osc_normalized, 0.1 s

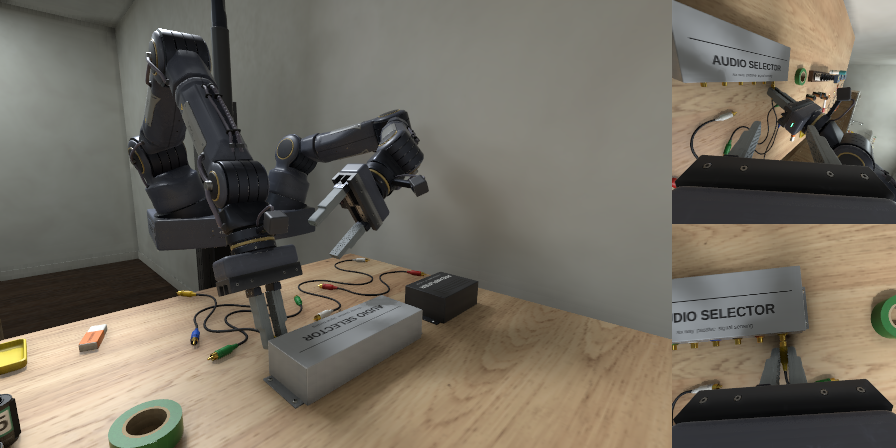R 666 -138 826, 37 6 -93, 16 -99 0, 11. L 624 -24 949, 13 -80 -59, 10 -58 81, 65. Camera 1075 -301 1061, -83 53 -17, 54 84 0

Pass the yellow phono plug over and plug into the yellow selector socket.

[0.010, 0.002, 0.000, 0.001, -0.008, -0.001, 1.00, 0.000, 0.000, 0.000, 0.000, 0.000, 0.000, -0.17]
